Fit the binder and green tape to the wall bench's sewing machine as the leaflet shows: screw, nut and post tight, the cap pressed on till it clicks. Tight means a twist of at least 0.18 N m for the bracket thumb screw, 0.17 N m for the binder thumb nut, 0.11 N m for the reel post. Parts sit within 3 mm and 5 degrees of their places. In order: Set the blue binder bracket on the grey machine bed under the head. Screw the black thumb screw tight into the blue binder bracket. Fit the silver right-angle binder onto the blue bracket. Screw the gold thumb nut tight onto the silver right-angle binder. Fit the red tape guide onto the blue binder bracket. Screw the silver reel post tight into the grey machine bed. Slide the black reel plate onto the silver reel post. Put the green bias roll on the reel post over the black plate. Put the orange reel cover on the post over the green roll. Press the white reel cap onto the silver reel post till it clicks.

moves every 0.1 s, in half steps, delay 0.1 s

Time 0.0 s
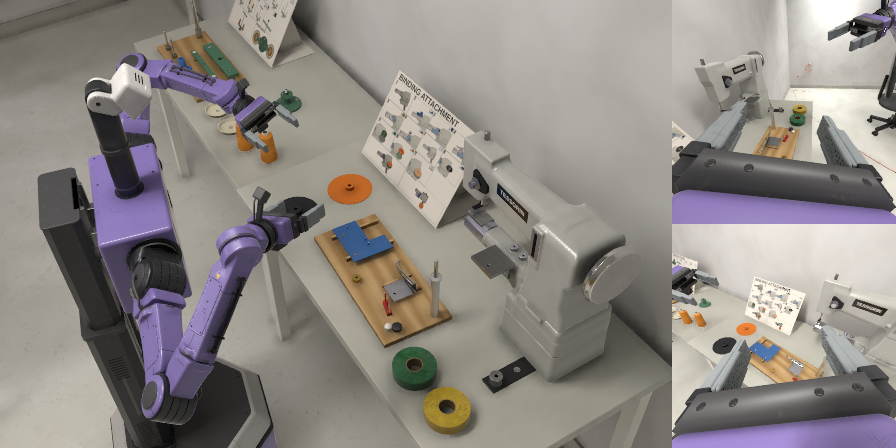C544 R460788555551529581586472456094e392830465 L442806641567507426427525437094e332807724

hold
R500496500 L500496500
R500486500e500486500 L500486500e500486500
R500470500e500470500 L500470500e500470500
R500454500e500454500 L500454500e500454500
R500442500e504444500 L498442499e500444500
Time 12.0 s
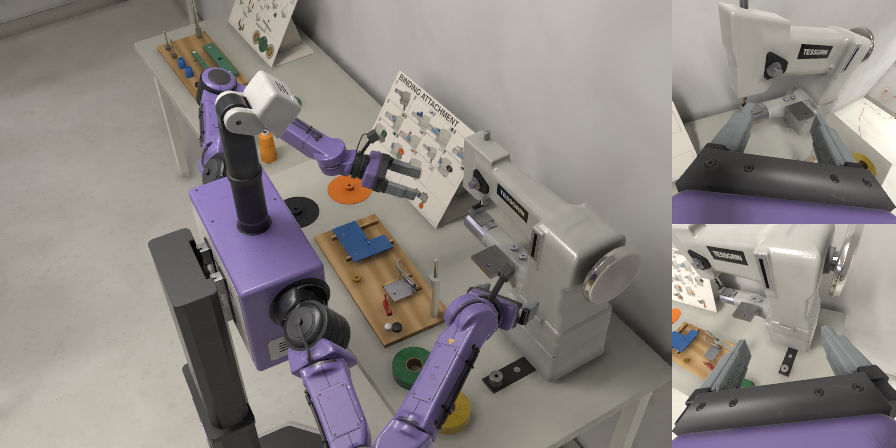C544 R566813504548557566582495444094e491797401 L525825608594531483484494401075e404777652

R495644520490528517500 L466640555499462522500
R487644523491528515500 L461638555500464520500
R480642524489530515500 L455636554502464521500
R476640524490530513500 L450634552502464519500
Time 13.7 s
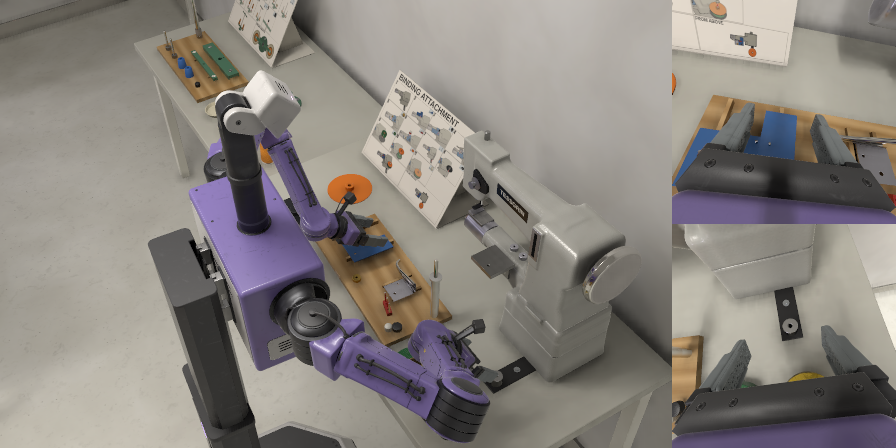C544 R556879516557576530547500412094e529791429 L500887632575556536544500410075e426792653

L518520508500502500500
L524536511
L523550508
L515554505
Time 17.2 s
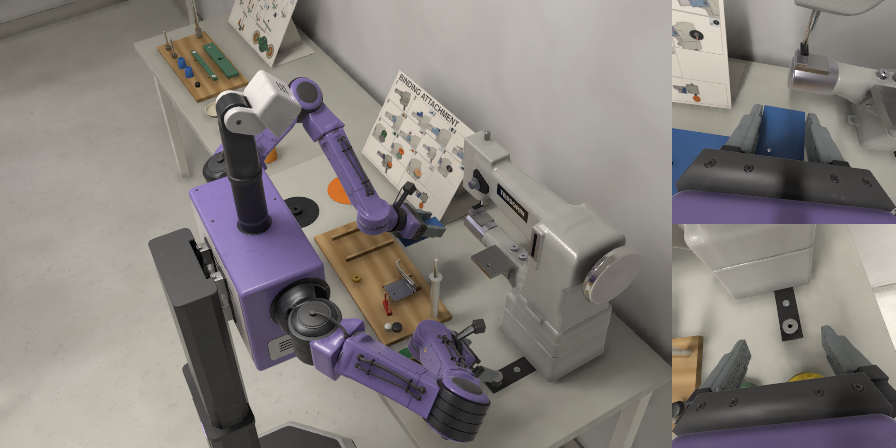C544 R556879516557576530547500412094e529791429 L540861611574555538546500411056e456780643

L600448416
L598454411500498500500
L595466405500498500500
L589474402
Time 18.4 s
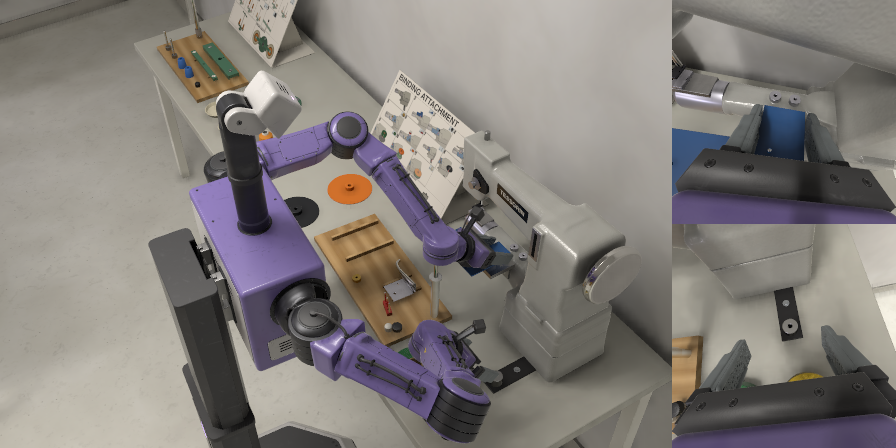C544 R556879516557576530547500412094e529791429 L574852577572556541549500413056e484783610

hold
hold
L498498499501500503500
L502498501
L517498510
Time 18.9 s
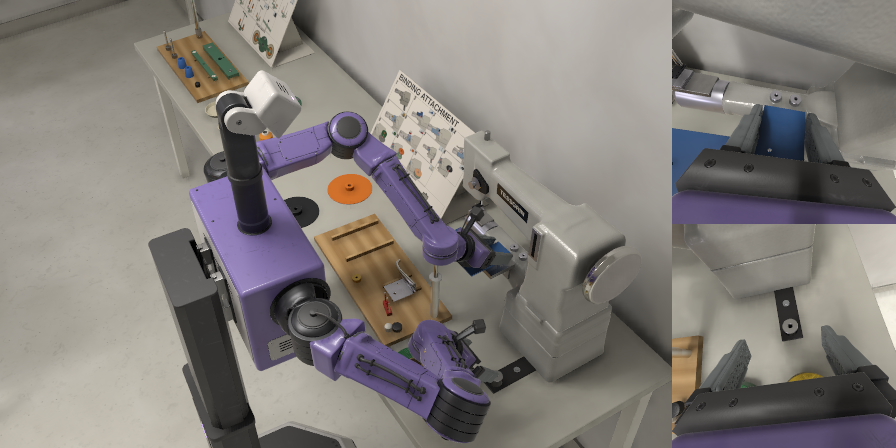C544 R556879516557576530547500412094e529791429 L574852577572556541549500413056e484784610

L536500521
L555502530
L560506532
L547512526
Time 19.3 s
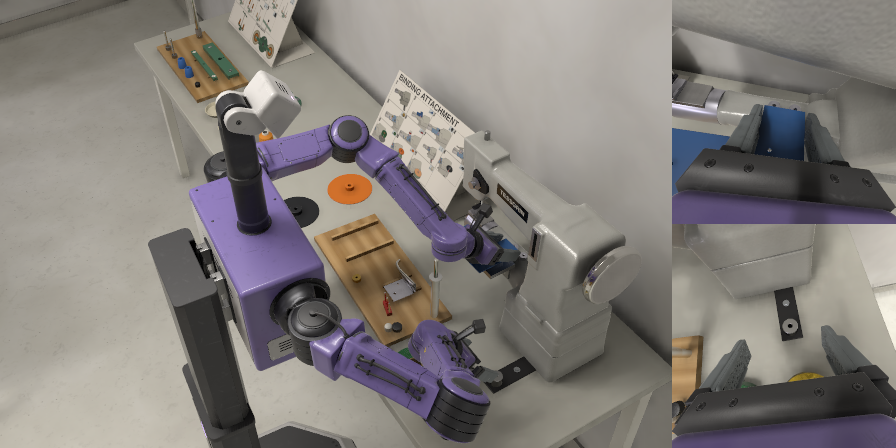C544 R556879516557576530547500412094e529791429 L581853580572556541550500413056e484786609

L529516518501500503500
L514514509
hold
hold
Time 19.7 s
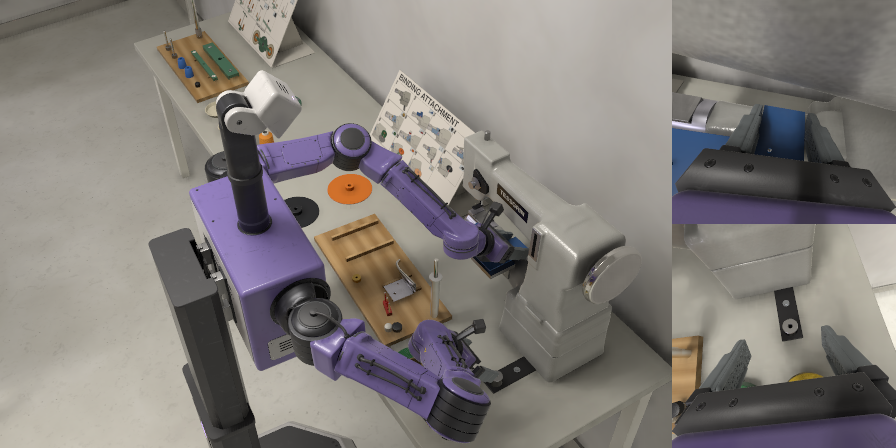C544 R556879516557576530547500412094e529791429 L586855583571556541550501413056e485790606

L498498499
hold
hold
hold
hold
L497496501
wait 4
L496498498500500500500
L496500498
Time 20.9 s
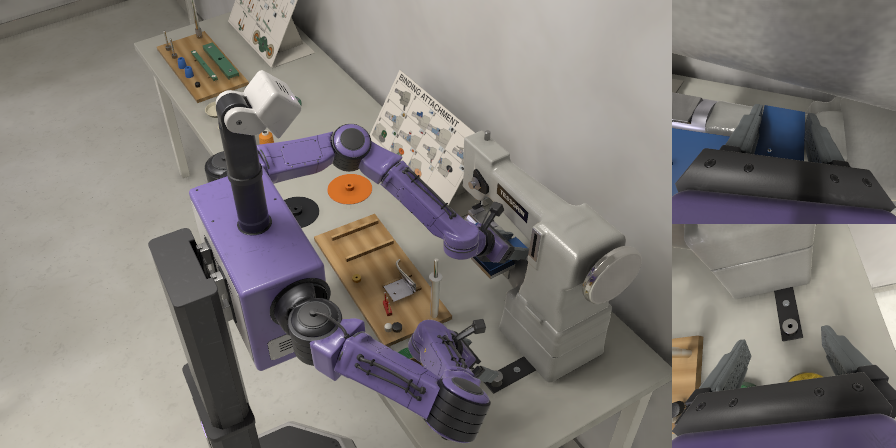C544 R556879516557576530547500412094e529791429 L586855583571556541550501413056e485790606

L496504498498500499500
L498508499
L498508499500500500500
L498508499
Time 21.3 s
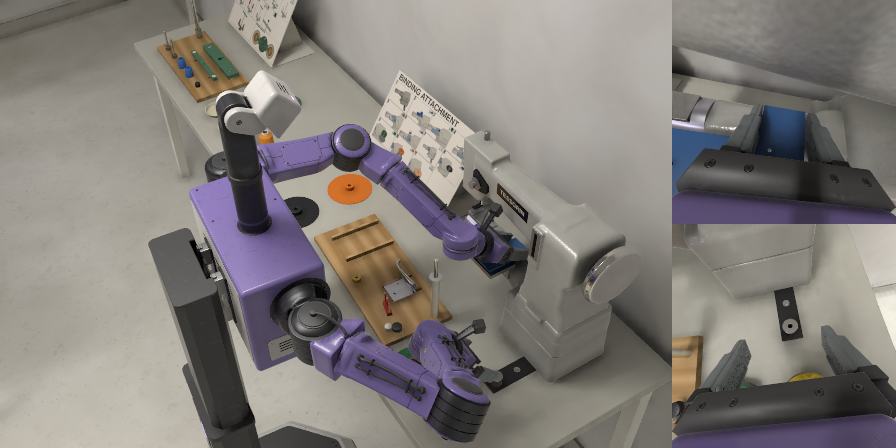C544 R556879516557576530547500412094e529791429 L586856583572556541550500413056e485791607

L498508499
L498508499
L496510500
L496512500
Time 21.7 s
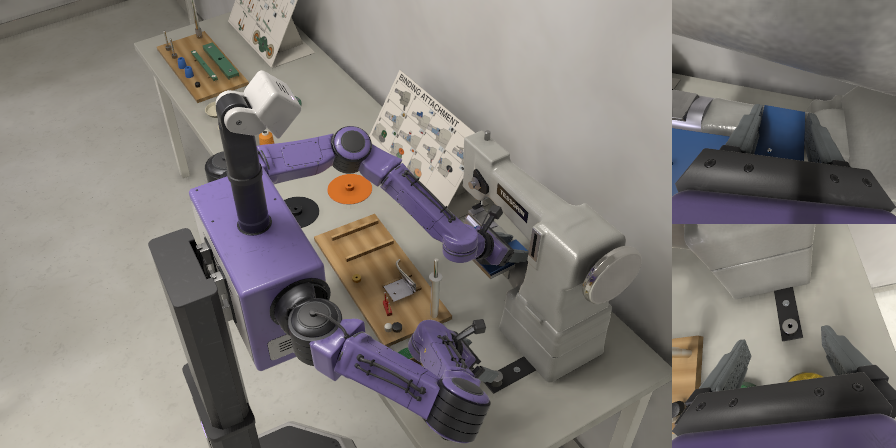C544 R556879516557576530547500412094e529791429 L586857583573555541549500413056e485792606

hold
hold
hold
hold
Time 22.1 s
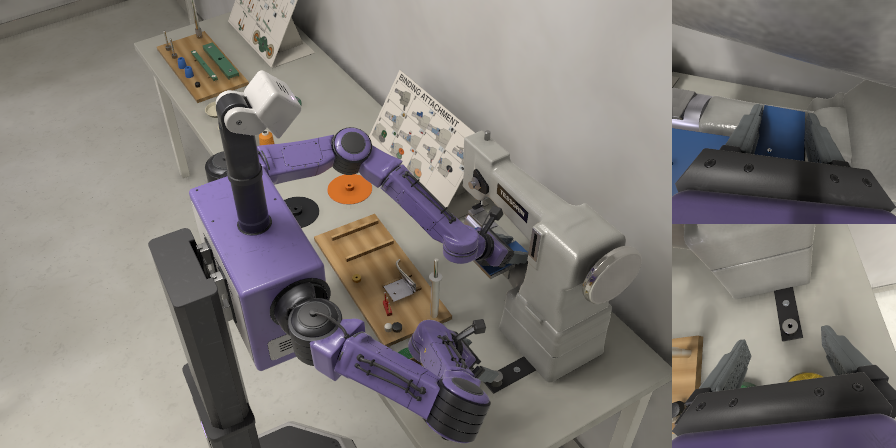C544 R556879516557576530547500412094e529791429 L586859583572556541549500413056e485792606

L498498499
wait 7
L498500499500500500510
hold
hold
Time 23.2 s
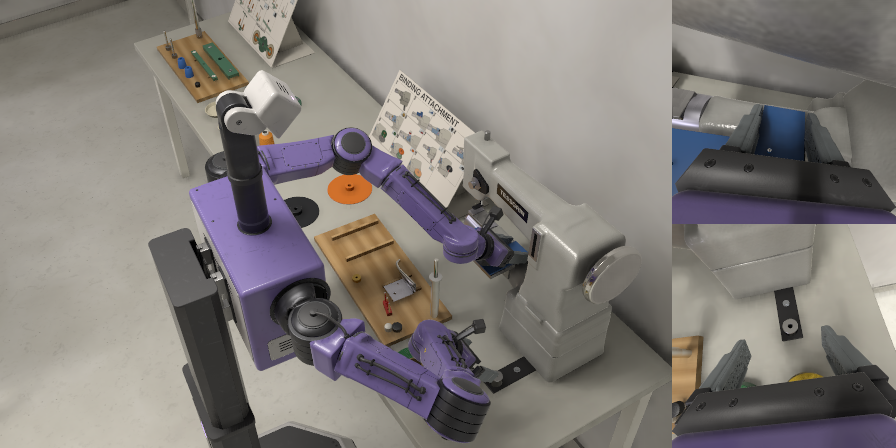C544 R556879516557576530547500412094e529791429 L586859583572556541549500413063e485792606

hold
hold
hold
hold
R489502510489488499460 L497480503
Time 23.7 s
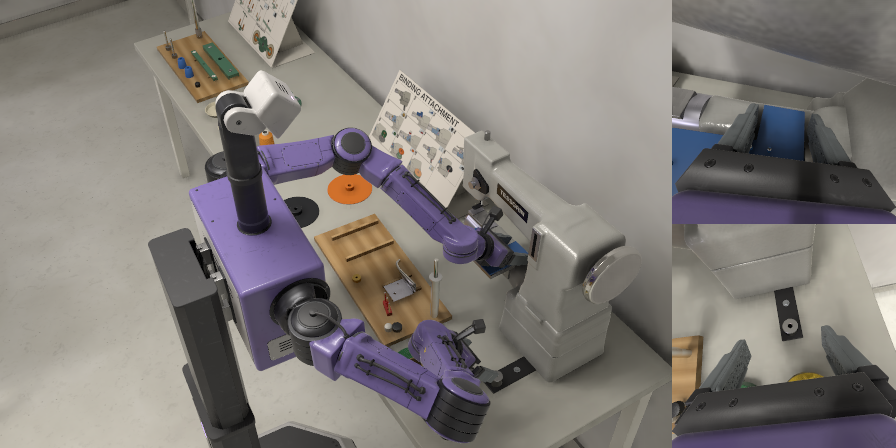C544 R556879516557576530547500412094e529791429 L586859583572556541549500413066e485792606

R477508522478474501460 L491462505
R463512538462456500460 L477450511496498498500
R451516548453444501482 L457456522494498499500
R444516554449434501500 L430470538491496500500
